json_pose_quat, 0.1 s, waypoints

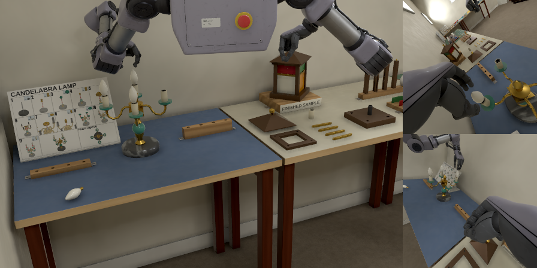R 395 -256 376, -21 25 -94, 66 75 5, 0, tips 15 41 124, 21 52 125, 5 49 125, -12 41 60, -27 39 55. L 549 374 345, 0 0 -100, -25 97 0, 42, tips 15 -19 124, 23 -75 126, 5 -75 125, -11 -40 66, -27 -38 59. Base. Camera -1339 68 831, 92 1 -40, -1 -100 -5
{"right": {"position": [0.395, -0.256, 0.376], "rotation": [0.146, -0.344, -0.924, -0.082], "gripper": 0.000, "thumb": [0.015, 0.041, 0.124], "index": [0.021, 0.052, 0.125], "middle": [0.005, 0.049, 0.125], "ring": [-0.012, 0.041, 0.060], "little": [-0.027, 0.039, 0.055]}, "left": {"position": [0.549, 0.374, 0.345], "rotation": [0.003, 0.128, -0.992, 0.001], "gripper": 0.042, "thumb": [0.015, -0.019, 0.124], "index": [0.023, -0.075, 0.126], "middle": [0.005, -0.075, 0.125], "ring": [-0.011, -0.040, 0.066], "little": [-0.027, -0.038, 0.059]}, "base": [0.000, 0.000, 0.000]}

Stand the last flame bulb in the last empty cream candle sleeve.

{"right": {"position": [0.394, -0.256, 0.376], "rotation": [0.144, -0.347, -0.923, -0.080], "thumb": [0.015, 0.045, 0.122], "index": [0.021, 0.049, 0.124], "middle": [0.005, 0.049, 0.124], "ring": [-0.011, 0.041, 0.060]}, "left": {"position": [0.513, 0.405, 0.372], "rotation": [0.031, 0.158, -0.987, 0.008], "index": [0.023, -0.075, 0.125], "ring": [-0.012, -0.041, 0.065], "little": [-0.027, -0.037, 0.059]}}
